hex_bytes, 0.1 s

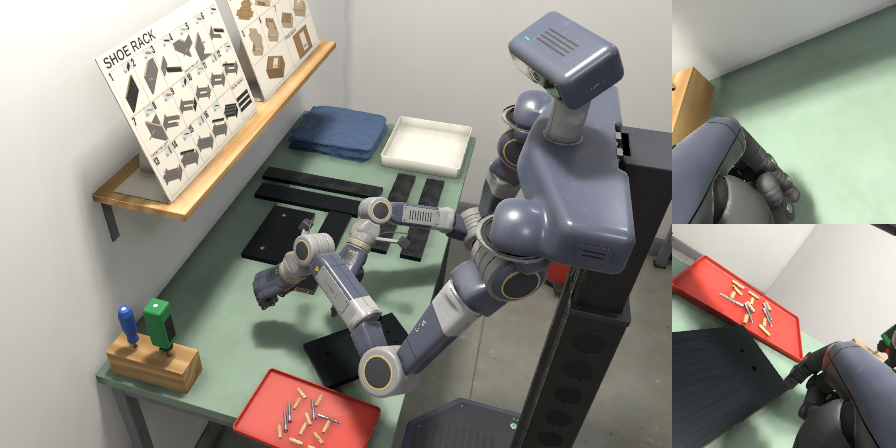R 23 1017 982, -13 97 -22, -53 -26 -80, 48, tips 15 3 125, 15 89 125, 6 44 75, -10 40 66, -21 39 60. L -141 1014 996, 7 98 18, 100 -6 -4, 0, tips 21 -44 80, 18 -47 124, 6 -44 74, -10 -40 66, -22 -39 60. Base. Camera 1093, 0 62 79, 100 0 0

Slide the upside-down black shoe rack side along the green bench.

7AE7357CE86E7E18DC8228008008008008008008008008008008008008008008007838527908667998C2FFF800800800800800800800800800800800800800800800800800800
